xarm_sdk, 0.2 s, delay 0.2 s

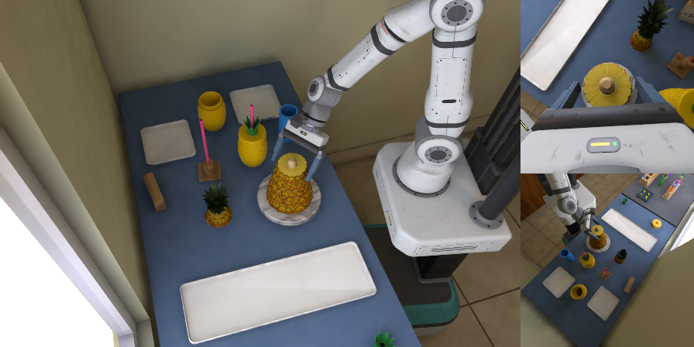R 441 0 162, 38 43 -82, 75 -66 1, 102. Camera 583 747 1162, -4 -59 -81, -100 7 0
arm.set_servo_cartesian([441.1, 0.0, 162.1, 179.5, -34.7, 49.2])
arm.set_gripper_position(791)

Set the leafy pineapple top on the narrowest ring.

arm.set_servo_cartesian([432.3, -12.8, 182.8, 179.5, -34.8, 49.3])
